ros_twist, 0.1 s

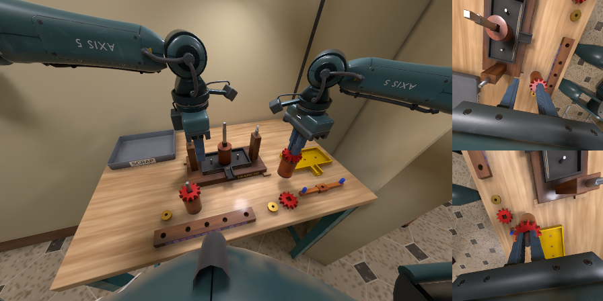R 426 -223 151, 0 1 -100, 98 19 0, 11. L 400 42 183, 0 0 -100, -98 -19 0, 34. Base. Head -4 42. Camera 113 -6 438, 74 -5 -67, -7 -100 0

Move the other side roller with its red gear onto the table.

right_twist: {linear: {x: -0.005, y: -0.015, z: -0.064}, angular: {x: -0.05, y: -0.02, z: -0.09}}
right_gripper: {position: 0.006}
left_twist: {linear: {x: 0.138, y: -0.088, z: 0.082}, angular: {x: 0.00, y: 0.00, z: 0.00}}
left_gripper: {position: 0.034}
cmd_vel: {linear: {x: 0.000, y: 0.000}, angular: {z: 0.00}}
head: {pan: 0.00, tilt: 0.00}
